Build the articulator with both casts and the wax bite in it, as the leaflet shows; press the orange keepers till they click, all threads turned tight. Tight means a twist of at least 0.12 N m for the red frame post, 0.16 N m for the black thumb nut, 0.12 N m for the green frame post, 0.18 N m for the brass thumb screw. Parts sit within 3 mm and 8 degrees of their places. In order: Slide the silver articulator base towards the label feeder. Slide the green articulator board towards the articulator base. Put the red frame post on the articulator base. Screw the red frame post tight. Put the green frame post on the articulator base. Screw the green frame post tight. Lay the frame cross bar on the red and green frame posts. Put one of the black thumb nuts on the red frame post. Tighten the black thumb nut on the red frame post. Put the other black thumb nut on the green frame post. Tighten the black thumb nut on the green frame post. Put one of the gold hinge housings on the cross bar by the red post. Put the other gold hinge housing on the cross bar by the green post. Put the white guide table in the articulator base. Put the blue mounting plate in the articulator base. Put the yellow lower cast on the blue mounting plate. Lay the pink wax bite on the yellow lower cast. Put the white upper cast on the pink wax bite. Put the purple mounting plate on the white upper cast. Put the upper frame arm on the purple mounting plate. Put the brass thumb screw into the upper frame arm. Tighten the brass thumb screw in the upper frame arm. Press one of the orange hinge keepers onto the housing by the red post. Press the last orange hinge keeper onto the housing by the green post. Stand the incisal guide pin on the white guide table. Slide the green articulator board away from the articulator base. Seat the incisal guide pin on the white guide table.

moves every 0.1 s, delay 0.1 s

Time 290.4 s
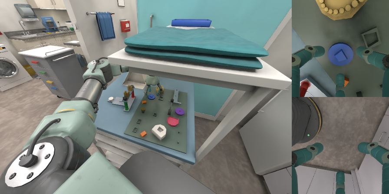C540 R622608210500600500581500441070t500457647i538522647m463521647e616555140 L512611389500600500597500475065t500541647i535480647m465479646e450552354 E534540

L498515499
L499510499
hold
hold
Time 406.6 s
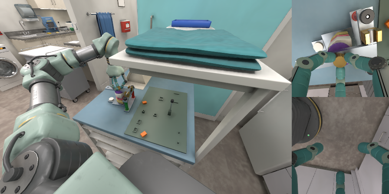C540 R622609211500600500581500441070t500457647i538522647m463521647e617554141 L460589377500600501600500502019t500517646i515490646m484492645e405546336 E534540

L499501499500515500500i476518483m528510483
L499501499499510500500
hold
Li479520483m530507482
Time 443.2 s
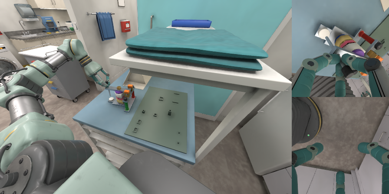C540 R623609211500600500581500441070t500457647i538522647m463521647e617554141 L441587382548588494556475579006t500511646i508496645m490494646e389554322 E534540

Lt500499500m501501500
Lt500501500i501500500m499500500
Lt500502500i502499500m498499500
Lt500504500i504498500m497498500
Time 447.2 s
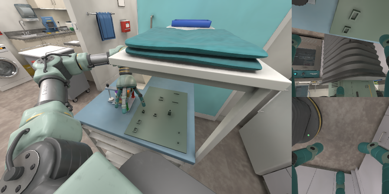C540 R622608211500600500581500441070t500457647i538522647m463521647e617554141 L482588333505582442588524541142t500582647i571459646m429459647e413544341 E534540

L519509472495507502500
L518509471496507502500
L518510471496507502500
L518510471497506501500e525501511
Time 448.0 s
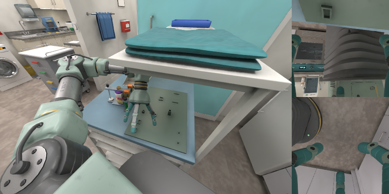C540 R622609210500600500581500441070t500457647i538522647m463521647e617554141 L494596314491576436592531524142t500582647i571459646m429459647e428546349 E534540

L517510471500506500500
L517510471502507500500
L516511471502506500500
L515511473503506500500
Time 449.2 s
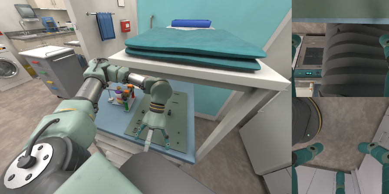C540 R622609210500600500581500441070t500457647i538522647m463521647e616554141 L505606295481580442595530511142t500582647i571459646m429459647e451551355 E534540

L499499500
hold
L499501500
L499504500
L499505500
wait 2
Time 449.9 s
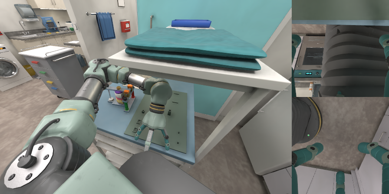C540 R622609210500600500581500441070t500457647i538522647m463521647e616554141 L506607295481580442595530511142t500582647i571459646m429459647e451552355 E534540

L498499499501500500500
L498499499
hold
L499501500
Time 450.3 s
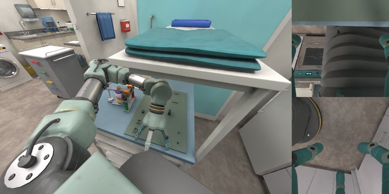C540 R622609210500600500581500441070t500457647i538522647m463521647e616554141 L505608295481580443595530511142t500582647i571459646m429459647e452552355 E534540

L499508500
L499515501e504505500
L500516504
L501512508
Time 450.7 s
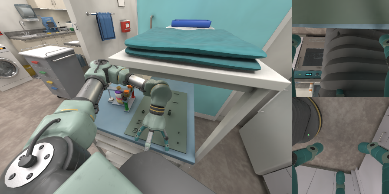C540 R622609210500600500581500441070t500457647i538522647m463521647e616554141 L505610295481580443595530511142t500582647i571459646m429459647e452553355 E534540

L503506513501500499500
L505502517503500499500
L507501524506501498500
L510502533509500497500t500502499
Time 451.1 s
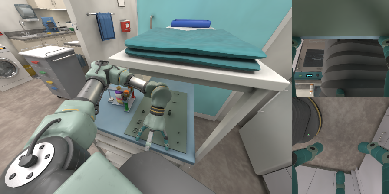C540 R622609211500600500581500441070t500457647i538522647m463521647e616554141 L506613298481580443595530510142t500580648i570458647m429459647e452553355 E534540

L513502540511500497500
L514503545512500496500t500503498i504503499
L515503546513500496500t500504498
L515503547513500496500i505503499
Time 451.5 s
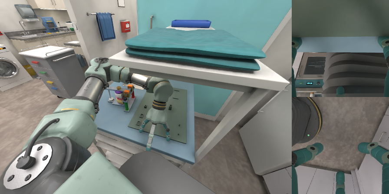C540 R622609211500600500581500441070t500457647i538522647m463521647e617554141 L511614310484586452596525512142t500580647i568457647m429459647e453550355 E534540

L515503547513500496500t500504499i506503499
L515503547513500496500
L515503547513500496500t500503499i507502498
L515503546513501495500
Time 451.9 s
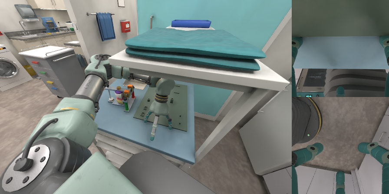C540 R622609211500600500581500441070t500457647i538522647m463521647e617554141 L516616325487592464597519515142t500582647i568459648m429459647e455547355 E534540

L515503547513501495500i507502498
L515503546513501495500i507502497
L514502547513501495500
L515502546513501495500i507501497
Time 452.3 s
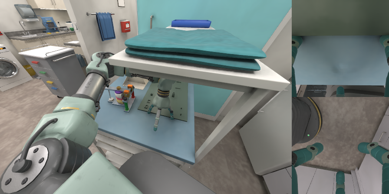C540 R622609211500600500581500441070t500457647i538522647m463521647e616554141 L521617340492597477598513517142t500583646i570460647m429459647e457545354 E534540

L515502547513501495500
L515502546512501496500t500501499i506500498
L514501546511501496500
L514501545509501497500
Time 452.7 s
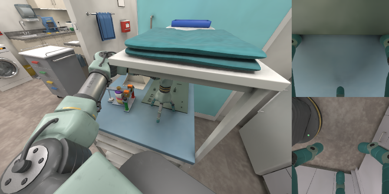C540 R622609210500600500581500441070t500457647i538522647m463521647e616554141 L526619356497599491598505518142t500583646i572460646m429459647e460544354 E534540

L514500545507501497500t500501500i504500499
L514500545505501498500
L513499542i503500499
L512499538
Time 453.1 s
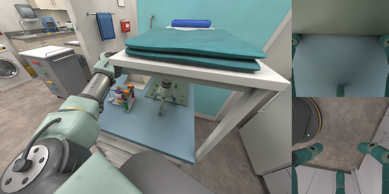C540 R622609210500600500581500441070t500457647i538522647m463521647e616554141 L531619371499600498599501517142t500582646i573459646m429459647e465545354 E534540

L510499531i502500499
L507498524
L504498515i502500500
L500498505i501500500
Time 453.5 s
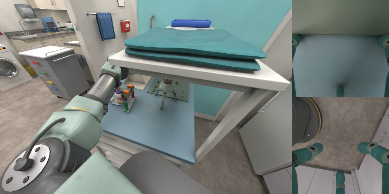C540 R622609210500600500581500441070t500457647i538522647m463521647e616554140 L535620382500600499599500517142t500582647i573459646m429459647e472546353 E534540

L495497491t500502499
L491496480
L491497480t500501500i499500500
Lt500499500i498500500
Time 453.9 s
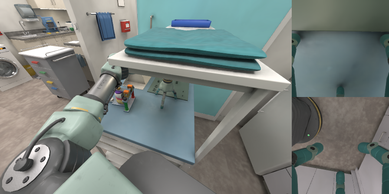C540 R622609210500600500581500441070t500457647i538522647m463521647e616554140 L535619381500600500599500517142t500583646i573459646m429459647e471546353 E534540

L497498495t500499501
hold
hold
Lt500499500
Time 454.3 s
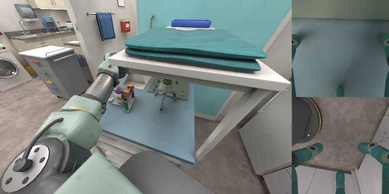C540 R622609210500600500581500441070t500457647i538522647m463521647e616554140 L534619378500600500599500517142t500583647i571459646m429459647e469545354 E534540

hold
hold
L498499500
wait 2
L498490500
L498481500500500499500t500496500i495502500m504502500
L496478499500500496500t500488500i489506500m511506500
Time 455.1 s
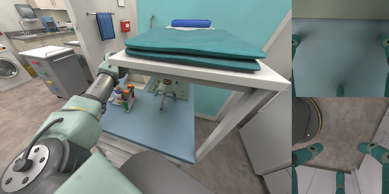C540 R622609210500600500581500441070t500457647i538522647m463521647e616554140 L534618378500600500599500517142t500582647i571459646m429459647e469545354 E534540

L494481497500499493500t500488500i489506500m510506500
L490484496499498489500t500491500i490506500m509505500
L487483495498498486500t500494500i490506500m509505500
L482481494497498483500t500495500i490506500m510506500
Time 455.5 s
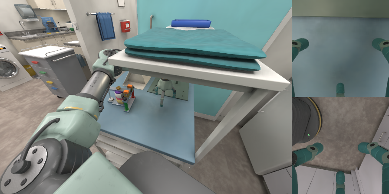C540 R622609210500600500581500441070t500457647i538522647m463521647e616554140 L533612378506600500598494517121t500569647i559466647m440465647e463542354 E534540

L479478493497498482500t500495500i490506500m509505500
L475475493497497482500t500493500i490506500m509506500
L473474493497497483500t500492500i490506500m510506500
L472473495497497485500t500492500i490506500m510506500
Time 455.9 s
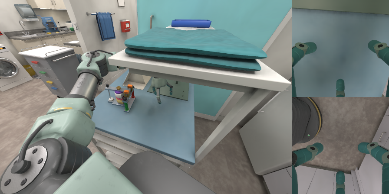C540 R622609210500600500581500441070t500457647i538522647m463521647e616554140 L527605376526597497595475521098t500562647i547473647m452472647e446544353 E534540

L471474496497497488500t500492500i490506500m510506500
L471475498497497491500t500492500i490506500m510506500
L470475499497497494500t500492500i489506500m511506500
L470476501497497497500t500489500i489506500m511506500
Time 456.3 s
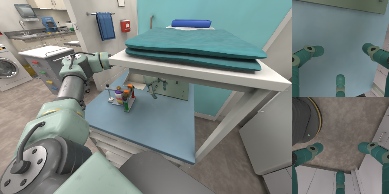C540 R622609210500600500581500441070t500457647i538522647m463521647e616554140 L519596374540591496589462525072t500551647i535480647m464479647e430545349 E534540

L470476502497497499500t500488500i490505500m511506500
L470477503497497501500t500488500i495503500m505503500
L470478505498497503500t500487500i497502500m505503500e488487492
L469479506498498505500t500493499m502501499e491486493
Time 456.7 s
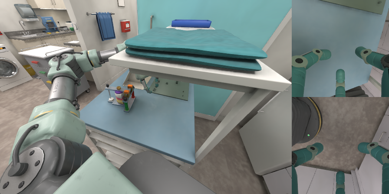C540 R622609210500600500581500441070t500457647i538522647m463521647e617554140 L509589375543590494587461530046t500537647i523486647m475486647e422544346 E534540

L469480507498498507500i494504498m508504498
L468481508499497508500t500496500i499500500m501501500
L468482509499497509500t500497499i497501499m503501499
L468483510499497510500t500494498i495503498m505503498
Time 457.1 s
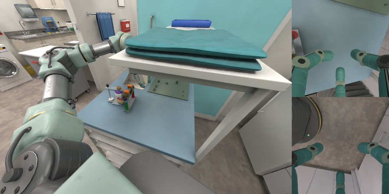C540 R622609210500600500581500441070t500457647i538522647m463521647e617554141 L498582378537593494589467533034t500529646i520489646m480489646e418540343 E534540

L468484510499497510500t500499500i501500500m499500500
L468486510500497511500t500497500i498502499m502502499
L467487510500497512500t500500502i504497502m496498502
L467489510500497512500t500500501m497498501
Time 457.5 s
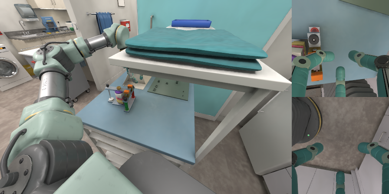C540 R622609210500600500581500441070t500457647i538522647m463521647e617554141 L487577381527596494590477536029t500525646i518490645m482490645e418536342 E534540

L467490511500497512500
L466492510501497511500i502499500
L466493510501497511500i501500500
L465495508501497511500
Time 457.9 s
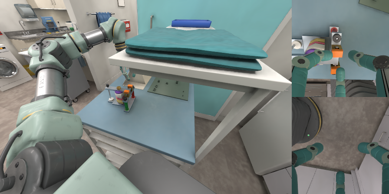C540 R622609210500600500581500441070t500457647i538522647m463521647e617554141 L476574385514599495591489539033t500525647i521487647m479488646e418531341 E534540

L464496507501497510500
L464498504501497509500
L463499502502497507500
L463502498502497506500
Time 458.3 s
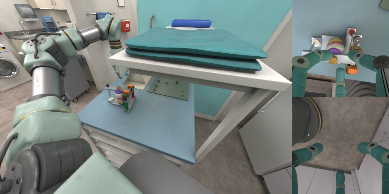C540 R622609210500600500581500441070t500457647i538522647m463521647e617554141 L464573388503600496590499543034t500525647i522487647m479488646e416529339 E534540

L463503495502497505500
L465505492502497503500
L467505489502497501500
L471506486501497499500
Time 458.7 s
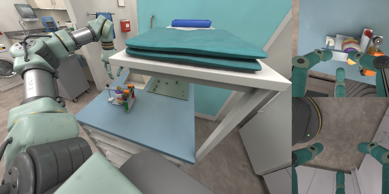C540 R622609210500600500581500441070t500457647i538522647m463521647e617554140 L452574387497600498589503546034t500525647i522487647m479488646e409531335 E534540

L476507486501497498500
L482508487501498498500
L488508489501498498500
L493508493
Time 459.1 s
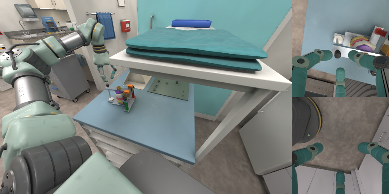C540 R623609211500600500581500441070t500457647i538522647m463521647e617554141 L443577383499600500587501549034t500525647i522487647m479488646e401536331 E534540

L497508496
hold
hold
hold
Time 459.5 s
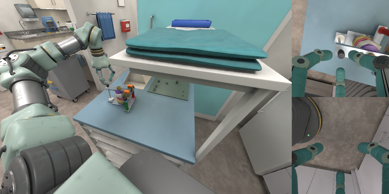C540 R623609211500600500581500441070t500457647i538522647m463521647e617554141 L442580382500600500587500550034t500525647i522487647m479488646e398540329 E534540

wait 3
L500499499
hold
hold
L500506498t500498499i498501499m502501499
L500514498t500494498i493504498m506503498
L499519499t500499500i498501500m501500500
L499518499t500497499i496502498m504502499
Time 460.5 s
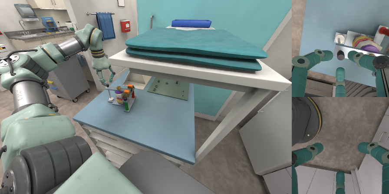C540 R623609211500600500581500441070t500457647i538522647m463521647e617554141 L442582382500600500587500550029t500523646i520489646m481489646e398541329 E534540

L499512499t500501500i500500501m500500501
Lt500497499i496503499m504503499
Lt500500501i500500501m499500500
Lt500497500i497502499m503502499
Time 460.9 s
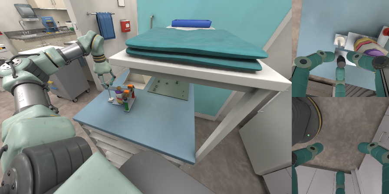C540 R623609211500600500581500441070t500457647i538522647m463521647e617554141 L442587382500600500587500550024t500521645i517490646m483490646e397543329 E534540

Lt500498501i498501501m502501501
Lt500497501
Lt500497501i498501501m502501501
Lt500496500i496502500m503502500
Lt500495500i496502500m504502500
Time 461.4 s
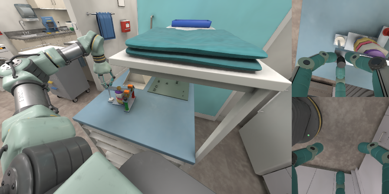C540 R623609211500600500581500441070t500457647i538522647m463521647e617554141 L442587382500600500587500550017t500517647i514492646m486492646e397543329 E534540

Lt500497500i496502500
Lt500498499i498501499m501501499
Lt500495497i494503496m505503496
Lt500494497i493504496m507504496
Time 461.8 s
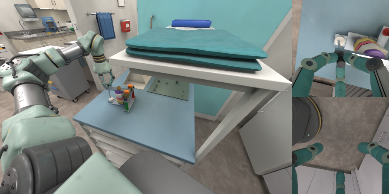C540 R623609211500600500581500441070t500457647i538522647m463521647e617554141 L442587382500600500587500550013t500515647i512493647m487492647e397543329 E534540

hold
hold
L500497499500500499500
L500497499499500499500
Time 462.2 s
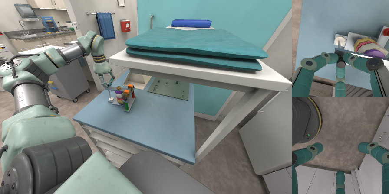C540 R623609211500600500581500441070t500457647i538522647m463521647e617554141 L442587382500600500587500550012t500514647i511493646m487493646e397543329 E534540

L499497500498500497500
L498497500497500497500
L498498500497500496500
L498499500498500496500
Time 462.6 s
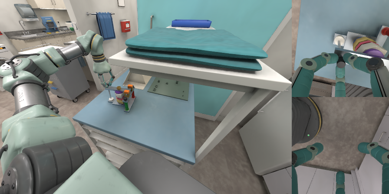C540 R623609211500600500581500441070t500457647i538522647m463521647e617554141 L442587382502600498587499550012t500514647i511493646m487493646e397543329 E534540

L499500500
L499501499
hold
hold
